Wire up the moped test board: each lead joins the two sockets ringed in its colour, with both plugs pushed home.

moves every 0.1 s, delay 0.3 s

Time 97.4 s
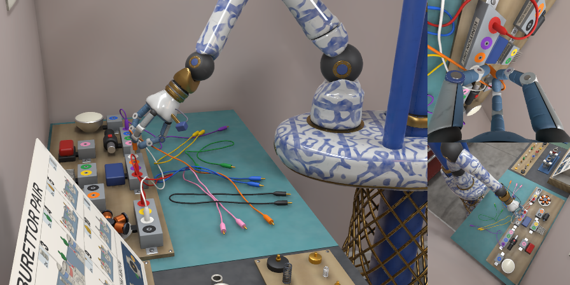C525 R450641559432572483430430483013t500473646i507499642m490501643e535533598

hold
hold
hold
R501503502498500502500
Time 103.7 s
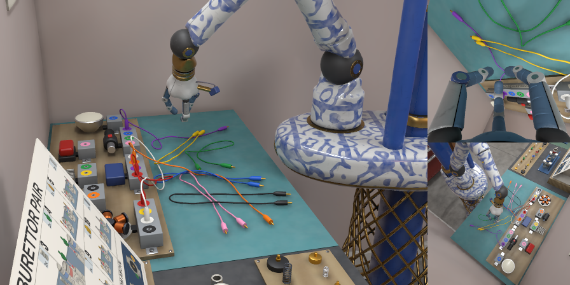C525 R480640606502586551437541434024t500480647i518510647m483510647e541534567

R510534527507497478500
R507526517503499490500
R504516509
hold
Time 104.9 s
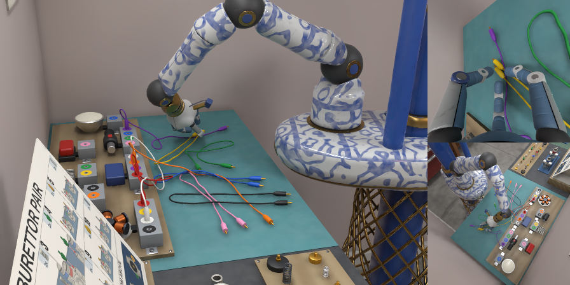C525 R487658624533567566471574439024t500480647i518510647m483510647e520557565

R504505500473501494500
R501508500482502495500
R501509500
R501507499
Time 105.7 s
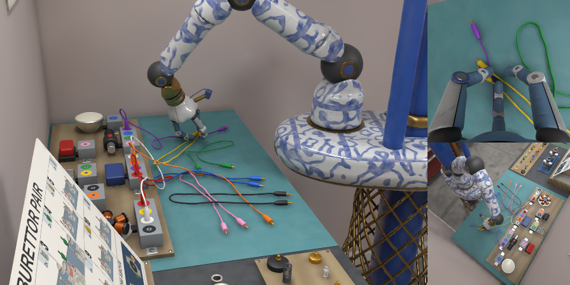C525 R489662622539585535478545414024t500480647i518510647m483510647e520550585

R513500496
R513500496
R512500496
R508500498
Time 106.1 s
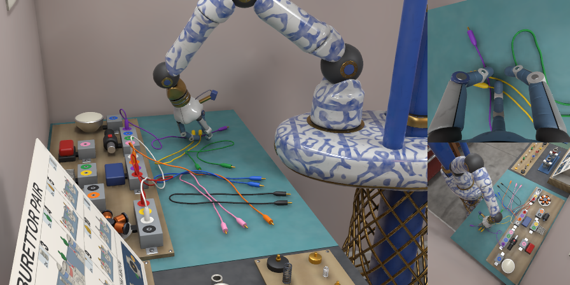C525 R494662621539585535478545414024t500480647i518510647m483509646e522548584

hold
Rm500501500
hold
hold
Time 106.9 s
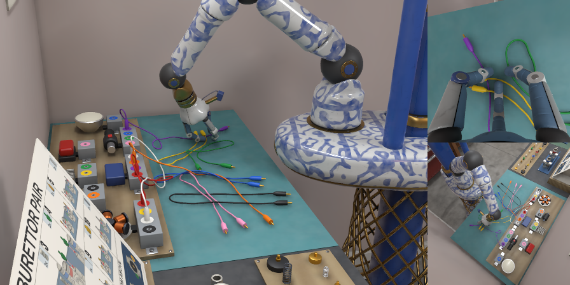C525 R498663620539585535478545414024t500480647i518510647m483510646e523546583

R498489513501463511500
R497492516500456512500e531475489
R497495516498454511500e526482485
R497499514497455508500m500499500
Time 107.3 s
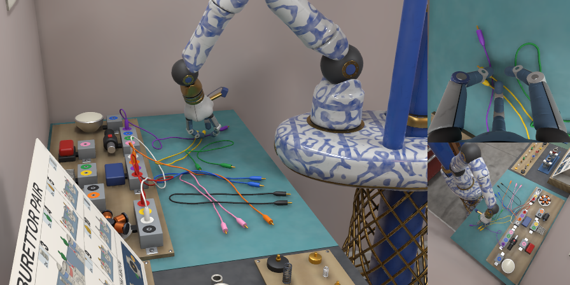C525 R496659624513588546505546411024t500480647i518510647m483510646e532537580

R497501511497461506500
R499501505498476503500
hold
hold
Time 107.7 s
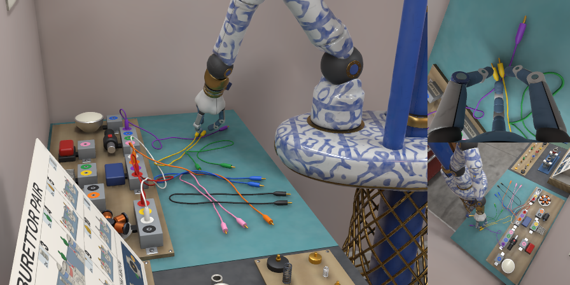C525 R493658629474589538552546428024t500480647i518510647m483510646e538534573

hold
hold
R501500502497499499500
R501500502495499499500e503490527
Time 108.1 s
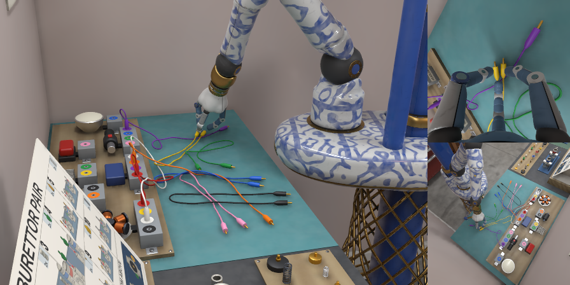C525 R493658630470588536557547432024t500480647i518510647m483510646e538535570

R502501503493499498500
R502502501493499498500e507487545
R500499503494498499500
R501501503494498499500
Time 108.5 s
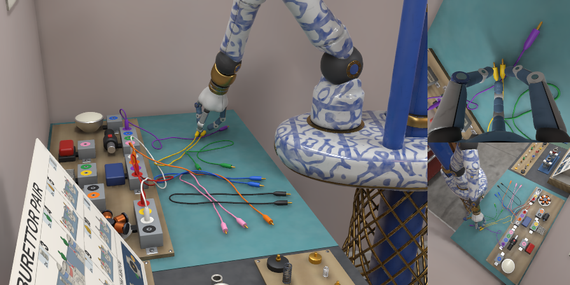C525 R494659630472591530558541430024t500480647i518510647m483510646e539531580

R501500503494498499500e519493566
R500498504492498499500
R499496506490498498500i499500500
R500498504487497497500
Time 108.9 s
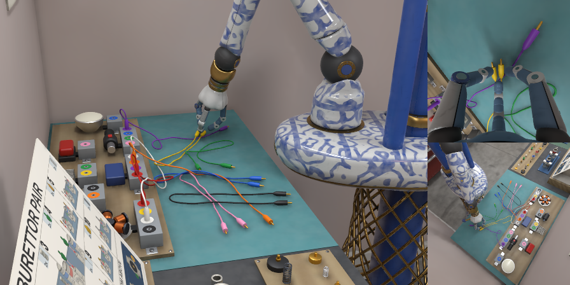C525 R494659631473594522561534428024t500480647i518510647m483510646e544528602

R500500503485497497500
R501500503485497497500
R501502505480496496500
R501502508473494494500
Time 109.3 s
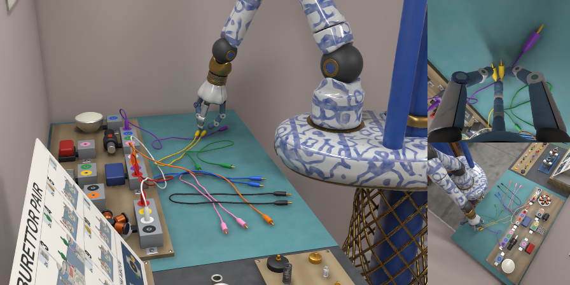C525 R494658633477597506564520426024t500480647i517510647m483510646e555530629

R501501510473495495500
R501502508478496496500
R501503504487497497500
hold
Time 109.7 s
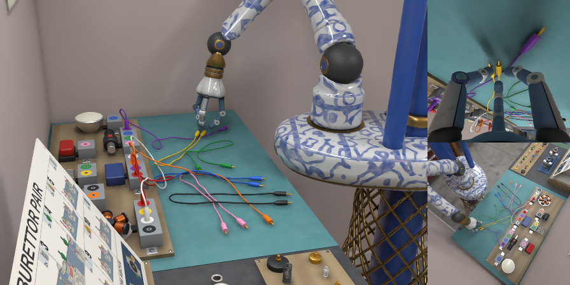C525 R495659635485595473570491429024t500480647i517510647m483510646e568548657

R501501500499500500500
R500500499
hold
R501504500
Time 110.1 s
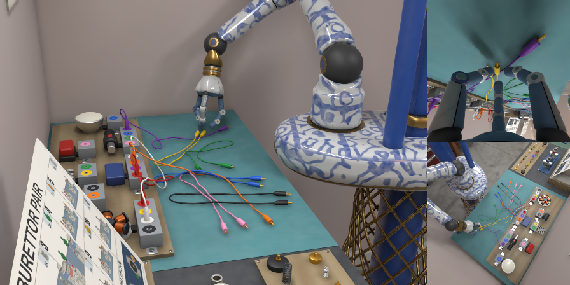C525 R496659636488592461571481432024t500480647i517510647m483510646e570555663

R502510500499500500500
R500511498
R497507496
R495502493
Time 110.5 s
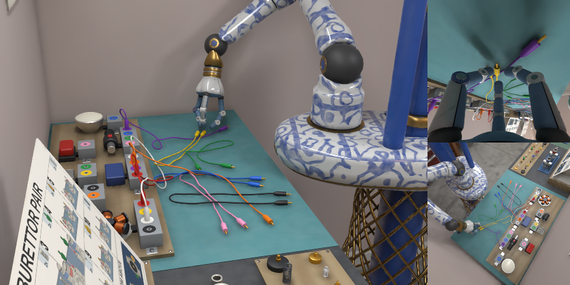C525 R496661636488591461571480432024t500480647i517510647m483510646e569557664

R495500492
R497500494
hold
hold
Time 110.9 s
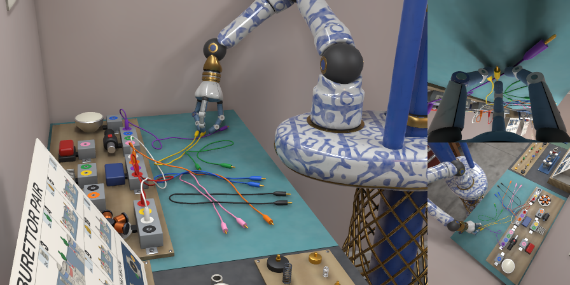C525 R495663633488591461571480433024t500480647i517510647m483510646e567558664

hold
R499502498
R499503498
R499502498501500499500
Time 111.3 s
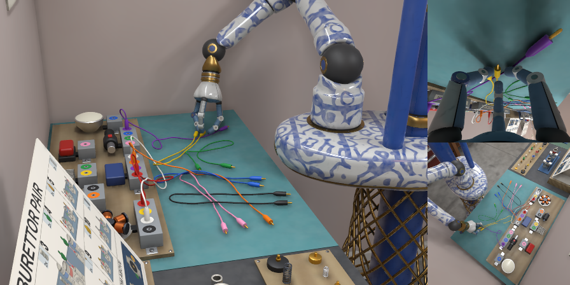C525 R494663633488591461571480433024t500480647i517510647m483510646e567558663

hold
R500501499500500500500i501499500
R500501500
Rt500499500
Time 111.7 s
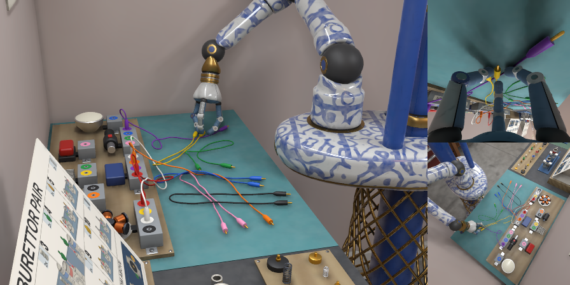C525 R494664632489592462571480432023t500481646i517511647m483510646e565557663

Rt500498500i492495500m494504500
Ri482489489
Rt500513500i482489489
Rt500520495i482489487
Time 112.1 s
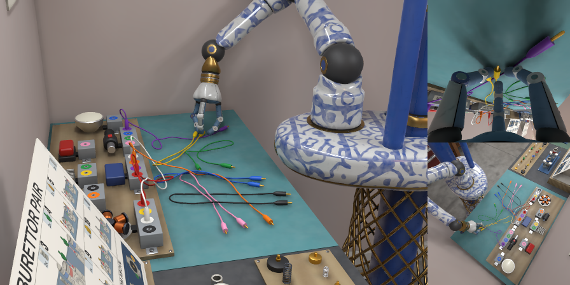C525 R494664632488591461571480432023t500481646i516510647m482510646e566558663

Ri485490485
Ri487490485
Ri493492489
Ri499496495
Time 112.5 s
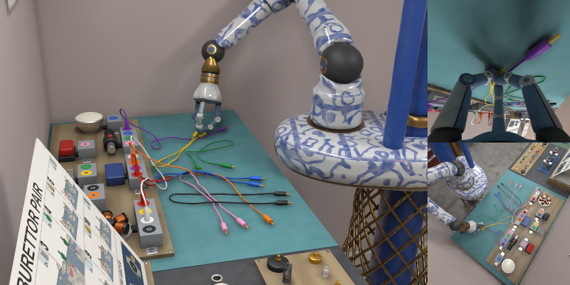C525 R494664632488591461571480432011t500493645i494500634m477513646e566558663

hold
hold
Ri501499500
hold
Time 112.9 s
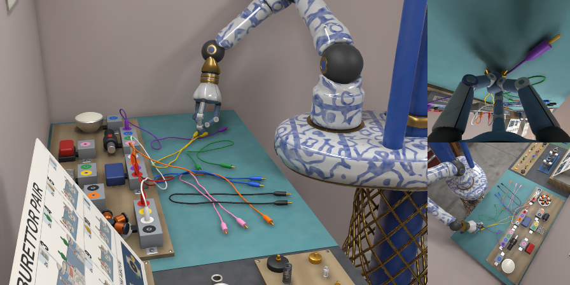C525 R494664632488591461571480432012t500499642i487494623m477513646e566558663

hold
hold
hold
hold
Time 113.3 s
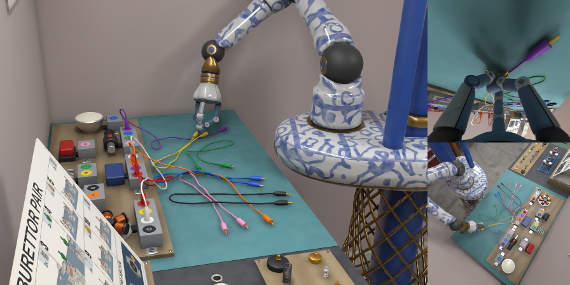C525 R494664632488591461571480432012t500500641i487493623m477513646e566558663

R499492500
R498486500
R499489500
hold
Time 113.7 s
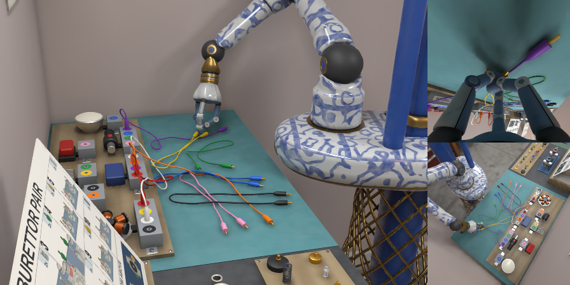C525 R494663632488591461571480432012t500500641i488493623m477513646e566557663

hold
hold
Rt500501499i501501502m502499500
Rt500485502i509505511m505497500
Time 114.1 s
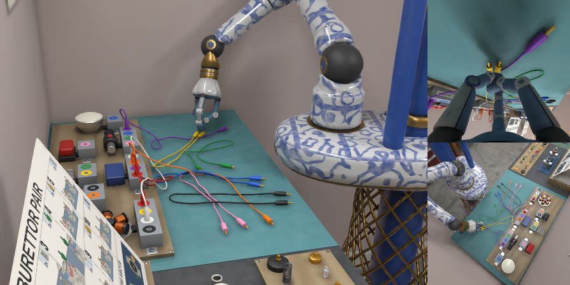C525 R493660632488591461571480432012t500500641i488493623m477513646e567556662

Ri516509514
Rt500486502i516509514
Rt500497498i518510513
Rt500500498i517510510
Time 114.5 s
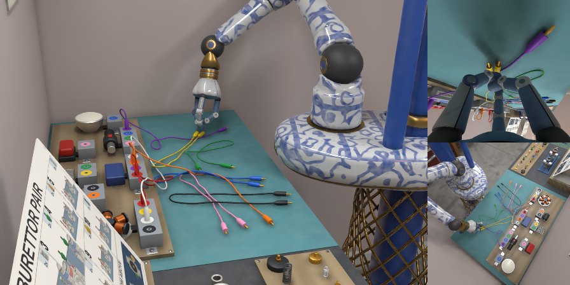C525 R493660632488591461571480432011t500489643i494497630m480511647e567556662

Rt500499500i514508507
Rt500493505
Ri504502502
hold
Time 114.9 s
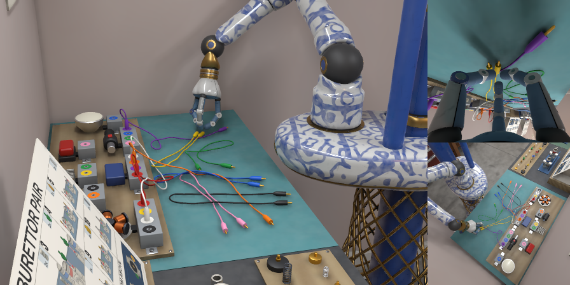C525 R493660632488591461571480432019t500486642i514509644m482511646e567556662

hold
hold
R505502503
R509504506
R507506505
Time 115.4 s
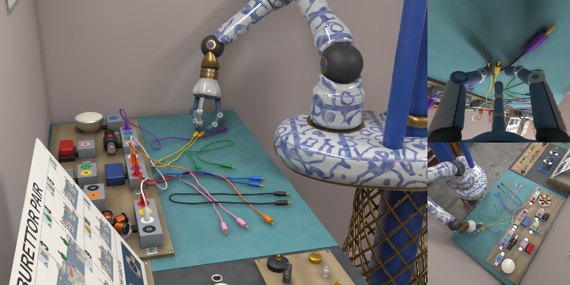C525 R493660632488591461571480432026t500479646i518511646m482511646e567556662

R502507501
R497505498
R494502496
R490500495
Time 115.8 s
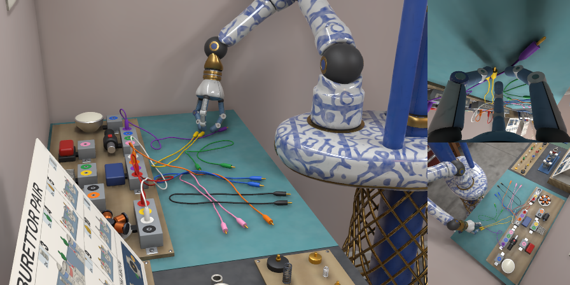C525 R496663634488591461571480432026t500479646i518511646m482511646e568557663

R487500495
R483500496
R479500497
R475500499
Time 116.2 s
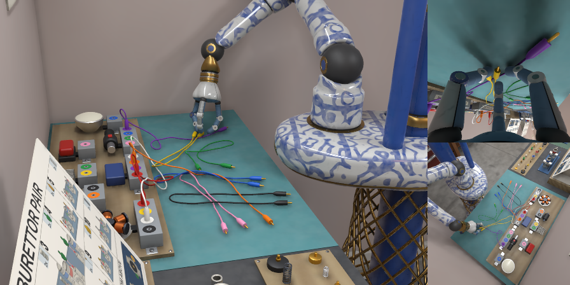C525 R492663632489591461571480433026t500479646i518511646m482511646e564558663

R473500502
R472500505
R472500506
R475500506
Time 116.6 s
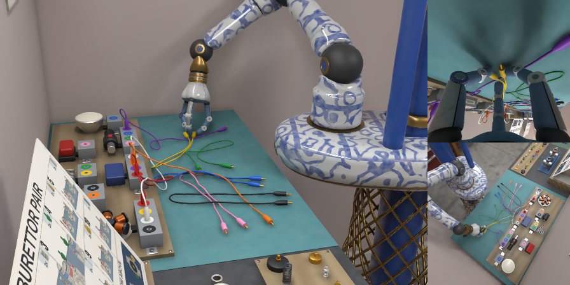C525 R482663632489591461571480433026t500479646i518511646m482511646e557562662

R480500504
R489500502
R496500501
hold
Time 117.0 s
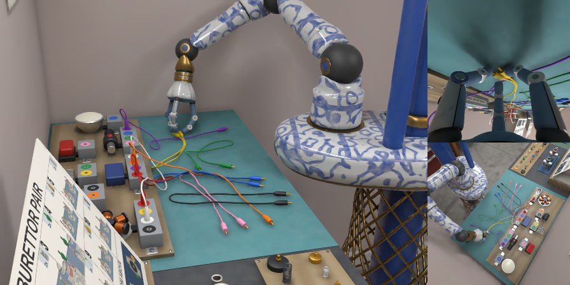C525 R471663634489591461571480433026t500479646i518511646m482511646e549567661

hold
hold
R502498499508503510500
R505497498516506520500
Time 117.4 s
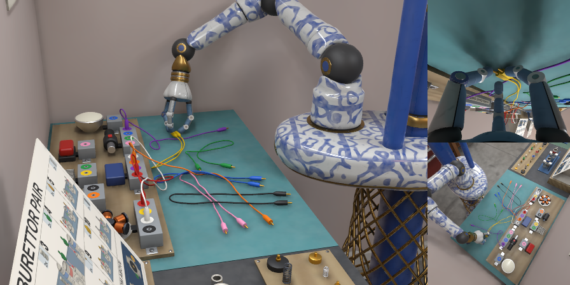C525 R470663634489591461571480432026t500479646i518511646m482511646e549567661

R509496494519506524500
R510498490516505521500
R509498486509503513500
R509498484
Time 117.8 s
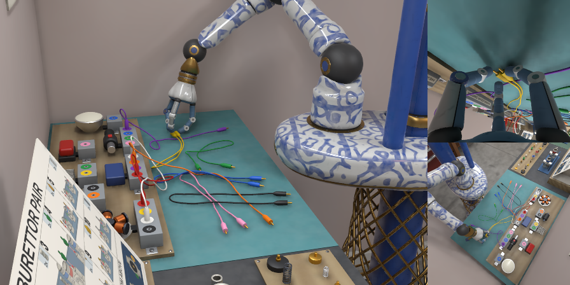C525 R472663634466592480568509427026t500479646i518511646m482510646e554552655

R509499483
R507500481
R503500478
R500500477
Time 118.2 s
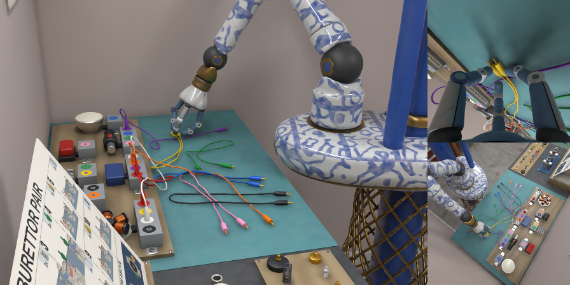C525 R475662628454588488564523427026t500479646i518511646m482510646e550540640

R497500476
R495500476
R493500477
R493500481
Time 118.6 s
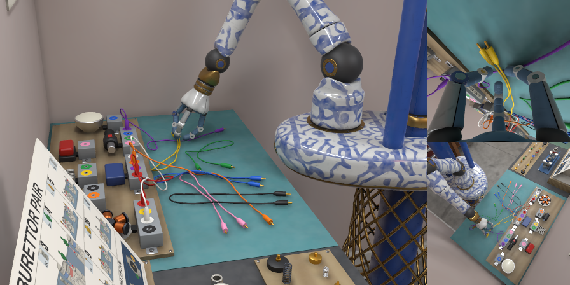C525 R475662618454588488564523427026t500479646i518510646m482510646e545537630

R495500489
R498500496
hold
hold
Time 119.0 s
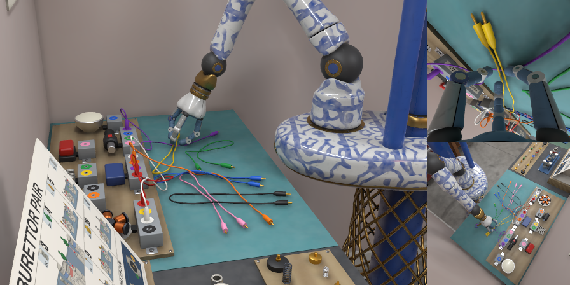C525 R473662610455588488564523427026t500479646i518510646m482510646e541536622

hold
R500493503503505497500t500502499i498499499m502499499
R501487507505510494500t500507497i491495496m509495496
R502489506508516491500t500502499i497498499m503498499
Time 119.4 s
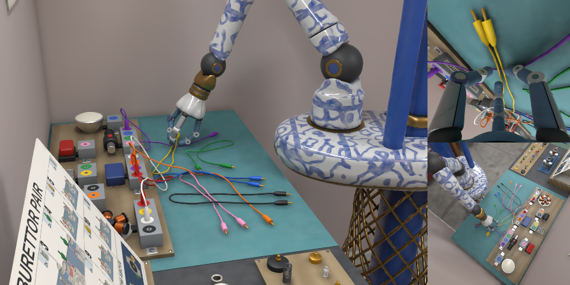C525 R473662610455588488564523427026t500479646i518510646m482510646e541536622

R501493506511521490500t500507498i491495496m509495496
R499494505514525489500t500497502i504503502m496502502e487499431
R499494506518530489500t500496502i505503503e485508433
R499496508522533490500
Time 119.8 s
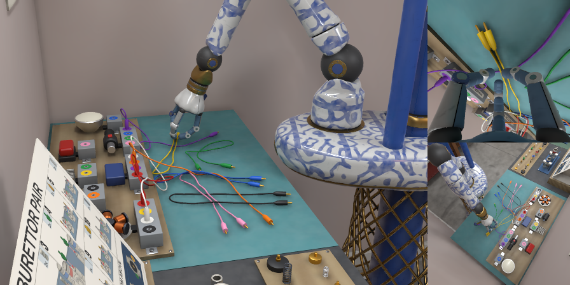C525 R474658613464593506550524417014t500484645i512507644m488507644e539531605

R498498509525534492500
R499501509524531495500m499501501
R500504508520523497500
R500506505514515498500
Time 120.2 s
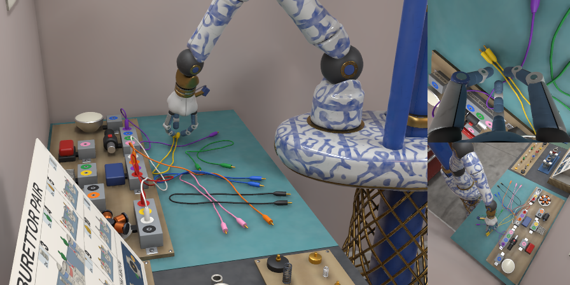C525 R474656617489590543514544411023t500480646i517510647m483509646e532537579

R500504503508508499500
R500502501
hold
hold
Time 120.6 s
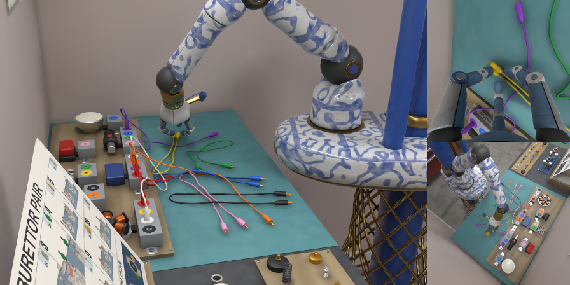C525 R474658619504579561495561421024t500480647i517510647m483510647e525548569

R501505502499496500500
R503509504499494500500
R503509507500496500500
R502507507500498500500
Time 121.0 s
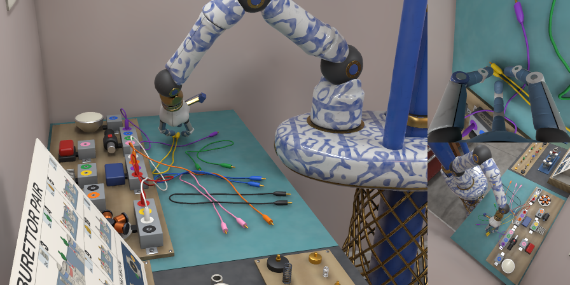C525 R474659620503579561496562421024t500480647i517510647m483510647e525548568

R503504507500496500500
R507501505500492500500
R509500503500490500500
R509501502500491500500
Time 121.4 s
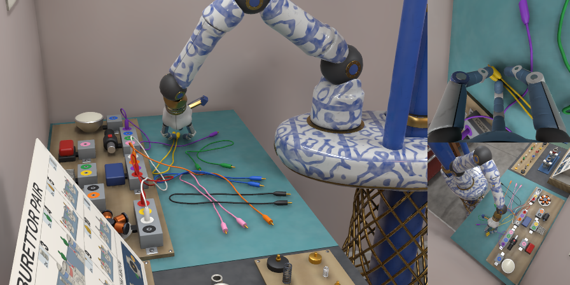C525 R475662623499579561501561421024t500480647i517510647m483510647e525549568

R506501501
R503500501500498500500
hold
hold
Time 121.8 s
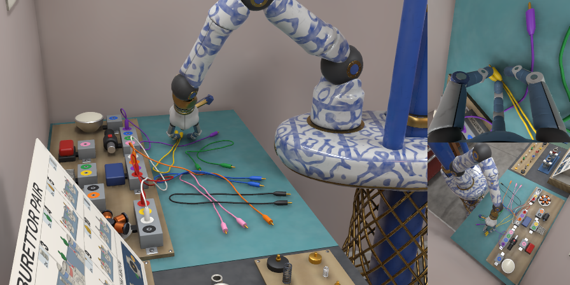C525 R479662624492579561510562422024t500480647i517510647m483509647e527547566

hold
Rm500501500
R500500500500502500500
R498500500500510500500
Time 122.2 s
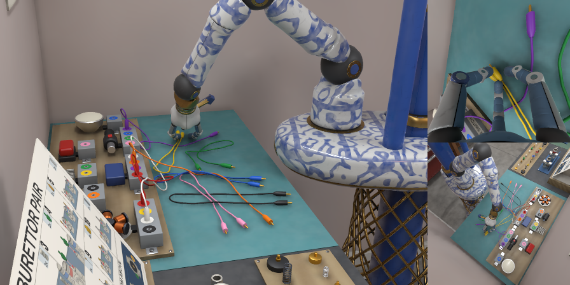C525 R479662624492579561511562422024t500480647i517510647m483509647e528547566

R497502500500515500500
R498508500500511500500
R500513500
R501511502
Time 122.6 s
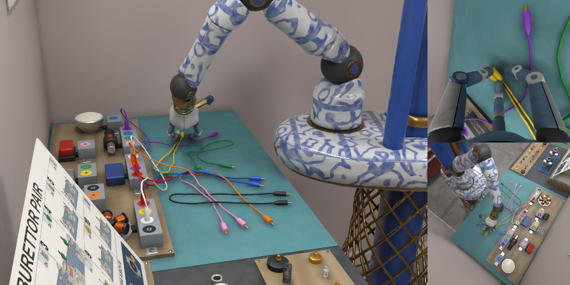C525 R478662624499579561501561421023t500480647i517510647m483510646e525548568

Ri501505501m499507502
Rm498509503
Ri502507502m498511504
Rt500492500i496504502m513498499
